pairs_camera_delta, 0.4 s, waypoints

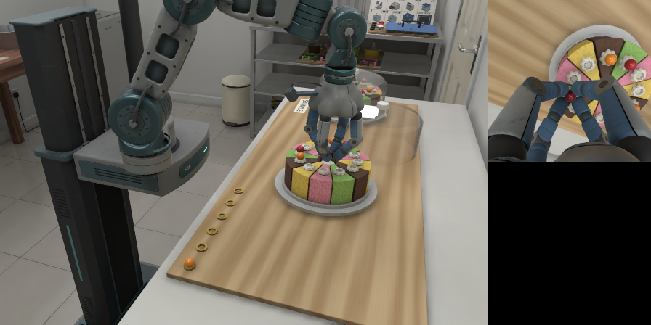R 188 -25 903, 0 87 49, 59 -39 70, 15, tips 0 -15 158, 17 0 158, 0 18 158, -17 0 157. Base. Camera 574, 0 -87 -49

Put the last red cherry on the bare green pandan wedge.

position x=+27 y=+2 z=+7 rotation rx=+0.0 ry=-0.3 rz=-0.6 grip=-14 thumb thumb_x=+0 thumb_y=+3 thumb_z=-2 index index_x=-3 index_y=+0 index_z=-2 middle middle_x=+0 middle_y=-3 middle_z=-2 ring ring_x=+2 ring_y=+0 ring_z=-1 | base forward=+0 left=+0 turn_left=+0.0
